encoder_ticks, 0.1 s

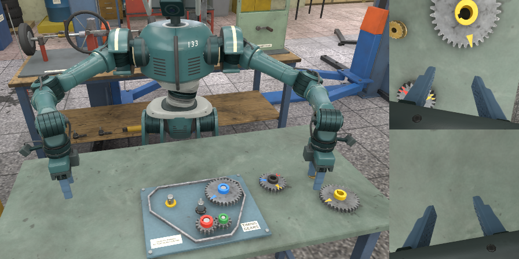R joints 76 43 -70 71 -103 96 102, 563 -316 962, 1 0 -100, -97 -23 -1, 56. L joints 66 52 -59 70 -108 96 -83, 534 415 933, 0 1 -100, 99 -11 0, 56. Torso joints 415. Base. Camera 1269 23 1572, -85 3 -52, 4 100 -1
2913,2539,1255,2859,875,3142,3210,56,2800,2644,1373,2850,824,3138,1101,56,415,0,0,2048

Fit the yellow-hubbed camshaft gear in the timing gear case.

2913,2539,1255,2858,874,3142,3209,56,2811,2653,1387,2746,809,3128,1223,56,415,0,0,2048
